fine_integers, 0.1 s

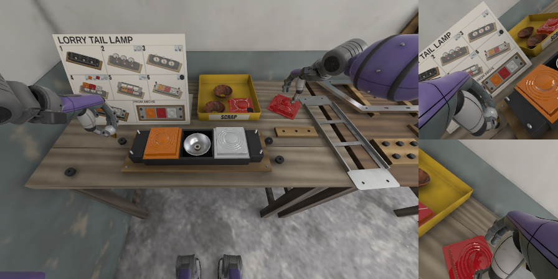R 654 -326 49, 0 0 -100, 100 5 0, 56, tips 15 11 124, 24 82 125, 6 82 125, -10 40 66. L 419 279 118, 1 0 -100, -99 13 -1, 14, tips 15 -34 124, 25 -62 125, 5 -64 125, -10 -43 56. Base. Head 0 54. Camera 155 0 435, 58 0 -81, 0 -100 0
65404,-32614,4947,-21608,-22783,11,5641,1531,1105,12438,2362,8244,12517,597,8249,12536,-988,4028,6606,41859,27863,11775,-20690,23591,-71,1411,1528,-3402,12361,2453,-6245,12529,544,-6380,12502,-983,-4315,5594,0,0,0,-9,9484

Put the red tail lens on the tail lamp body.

65609,-32737,2946,-21615,-22785,-3,5612,1541,1094,12437,2360,8208,12518,599,8161,12489,-988,4001,6625,41953,22810,11673,-20042,24133,-276,30,1818,-6415,10956,2050,-4650,11918,561,-4860,11788,-981,-4274,5593,12,-16,0,-5,9457
